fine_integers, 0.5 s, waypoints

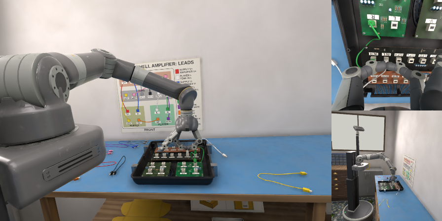R 665 -64 61, -1 3 -100, -37 93 4, 0, tips 0 -12 159, 30 124 157, 0 7 161, -30 125 157. Base. Camera -128 -424 437, 85 50 -19, 49 -87 -8
66519,-6390,6054,5960,-30761,-574,0,0,-1229,15875,3034,12423,15718,0,687,16063,-3034,12469,15704,0,0,0

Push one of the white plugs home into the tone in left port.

66519,-6390,5054,5963,-30756,-579,0,0,632,14650,3034,11555,16378,0,-2052,14020,-3034,11531,16540,0,2,6
